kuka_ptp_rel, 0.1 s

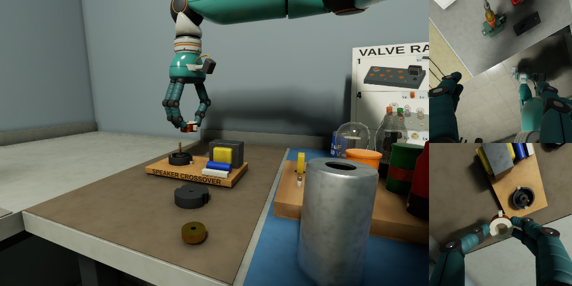R joints 116 69 -79 77 99 -89 -66, 613 -285 96, 1 1 -100, -18 98 0, 33, tips 0 -25 145, 12 24 146, -12 25 146. L joints 59 133 -5 113 -44 98 -60, 342 360 293, 0 0 -100, 0 -100 0, 126, tips 0 75 145, 12 -74 147, -12 -74 147. Torso joints 355. Base. Head -34 12. Camera 168 -53 150, 81 -55 -21, -57 -82 0

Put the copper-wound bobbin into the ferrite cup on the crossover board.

R: PTP_REL {A1 -0.25, A2 0.66, A3 0.69, A4 4.23, A5 -0.17, A6 0.24, A7 -2.06}
R: GRIP(18.0)
